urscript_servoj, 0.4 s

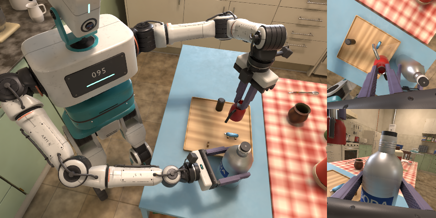R joints 57 -3 -78 55 -26 11 -100, 581 275 949, 37 92 -11, 93 -37 0, 96. L joints 100 58 -74 89 -84 115 113, 461 365 1100, -1 0 -100, 99 -17 -1, 24. Torso joints 368. Base. Camera 695 -150 1677, -50 38 -78, 60 80 0
servoj([0.9995, -0.0610, -1.3539, 0.9561, -0.4517, 0.1965, -1.7517]) # right
rq_move(64) # right
servoj([1.7516, 1.0197, -1.2880, 1.5574, -1.4672, 2.0143, 1.9746]) # left
rq_move(207) # left
set_torso([0.368])
set_base([0.000, 0.000, 0.0000])

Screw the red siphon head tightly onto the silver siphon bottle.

servoj([1.0032, -0.0594, -1.3580, 0.9603, -0.4505, 0.1929, -1.7447]) # right
rq_move(84) # right
servoj([2.0336, 0.6987, -1.6080, 1.1704, -1.3376, 1.9483, 2.5395]) # left
rq_move(255) # left
set_torso([0.367])
